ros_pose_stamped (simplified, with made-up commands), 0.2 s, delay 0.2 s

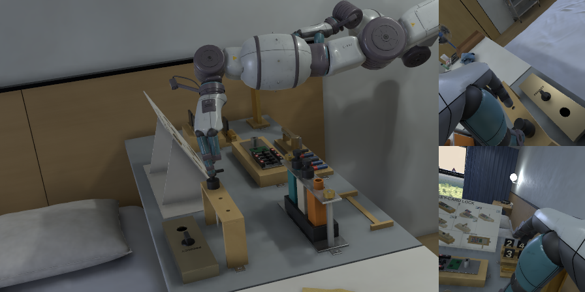R 612 -135 273, 37 40 -84, 92 0 40, 119, tips 21 -14 152, 30 130 154, 6 130 154. L 896 537 196, -1 0 -100, 5 -100 0, 30, tips 21 -23 153, 22 -92 155, 9 -55 92. Camera 758 1831 737, 8 -93 -36, -99 -5 -10
right_pose: {position: {x: 0.6124, y: -0.1350, z: 0.2732}, orientation: {x: 0.648, y: 0.707, z: 0.282, w: 0.001}}
right_gripper: {position: 0.1190}
right_thumb: {thumb_x: 0.0213, thumb_y: -0.0137, thumb_z: 0.1519}
right_index: {index_x: 0.0299, index_y: 0.1296, index_z: 0.1536}
right_middle: {middle_x: 0.0058, middle_y: 0.1303, middle_z: 0.1545}
left_pose: {position: {x: 0.8963, y: 0.5374, z: 0.1961}, orientation: {x: -1.000, y: -0.026, z: 0.007, w: 0.000}}
left_gripper: {position: 0.0298}
left_thumb: {thumb_x: 0.0215, thumb_y: -0.0232, thumb_z: 0.1529}
left_index: {index_x: 0.0220, index_y: -0.0922, index_z: 0.1545}
left_middle: {middle_x: 0.0089, middle_y: -0.0547, middle_z: 0.0923}

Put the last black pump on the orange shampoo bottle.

right_pose: {position: {x: 0.6122, y: -0.1353, z: 0.2730}, orientation: {x: 0.648, y: 0.707, z: 0.282, w: 0.001}}
right_thumb: {thumb_x: 0.0212, thumb_y: -0.0135, thumb_z: 0.1519}
right_index: {index_x: 0.0300, index_y: 0.1295, index_z: 0.1536}
right_middle: {middle_x: 0.0057, middle_y: 0.1302, middle_z: 0.1545}
left_pose: {position: {x: 0.9028, y: 0.5304, z: 0.1592}, orientation: {x: -1.000, y: -0.012, z: 0.001, w: 0.000}}
left_gripper: {position: 0.0300}
left_thumb: {thumb_x: 0.0214, thumb_y: -0.0234, thumb_z: 0.1529}
left_index: {index_x: 0.0221, index_y: -0.0930, index_z: 0.1545}
left_middle: {middle_x: 0.0089, middle_y: -0.0547, middle_z: 0.0924}
